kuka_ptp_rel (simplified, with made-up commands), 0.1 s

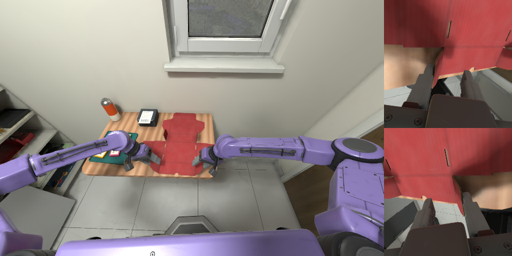R joints 84 50 72 121 -85 -51 90, 402 -50 61, 5 49 -87, -10 -86 -49, 46. L joints 86 66 71 114 -57 -61 47, 425 177 60, -6 -49 -87, -9 -86 49, 45. Torso joints 723. Base. Camera 127 -3 676, 64 -3 -77, -4 -100 0

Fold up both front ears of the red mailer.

R: PTP_REL {A1 -0.22, A2 -2.89, A3 0.16, A4 -1.51, A5 -0.78, A6 0.13, A7 1.87}
R: GRIP(45.4)
L: PTP_REL {A1 -0.65, A2 -2.03, A3 0.45, A4 0.22, A5 -1.76, A6 0.91, A7 2.45}
L: GRIP(44.7)
